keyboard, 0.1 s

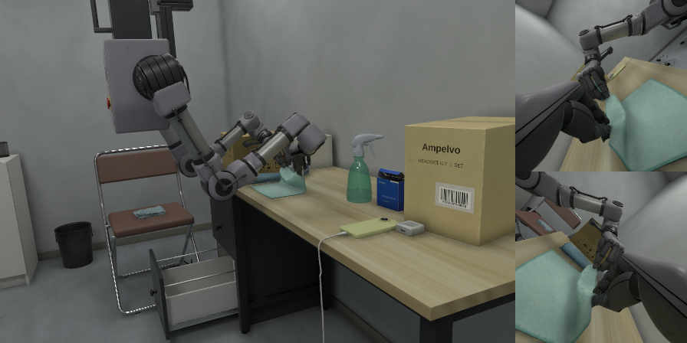R 131 275 1392, 6 88 47, -27 -43 86, 0, tips 14 39 125, 21 53 126, 5 50 126, -11 47 122, -28 48 109. L 86 276 1504, 37 88 -30, -40 44 80, 0, tips 14 -37 125, 21 -50 125, 5 -51 125, -11 -47 122, -28 -48 109. Base. Camera 1108, -1 19 98, 100 6 0

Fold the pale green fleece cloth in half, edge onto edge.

R> a15 f7 s7 i1 e2 l3 L> a15 f6 s6 q2 l3
